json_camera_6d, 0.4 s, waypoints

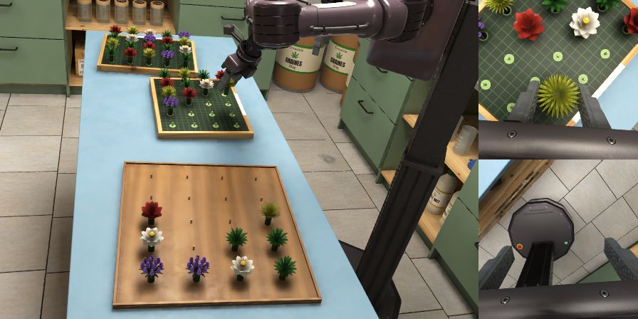R 268 -373 1594, -14 81 57, 42 -48 77, 110. L -35 -226 1462, -45 54 72, 64 -37 67, 45. Base. Camera 780, 14 -81 -57
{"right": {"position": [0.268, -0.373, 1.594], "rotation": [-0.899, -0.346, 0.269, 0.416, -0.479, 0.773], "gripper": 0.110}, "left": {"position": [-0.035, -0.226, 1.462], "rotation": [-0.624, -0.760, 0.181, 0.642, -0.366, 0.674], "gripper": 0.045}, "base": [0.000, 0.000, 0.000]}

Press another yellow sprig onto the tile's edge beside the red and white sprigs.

{"right": {"position": [0.269, -0.373, 1.595], "rotation": [-0.899, -0.346, 0.269, 0.416, -0.478, 0.774], "gripper": 0.110}, "left": {"position": [-0.032, -0.292, 1.555], "rotation": [-0.642, -0.748, 0.166, 0.617, -0.376, 0.691], "gripper": 0.032}, "base": [0.000, 0.000, 0.000]}
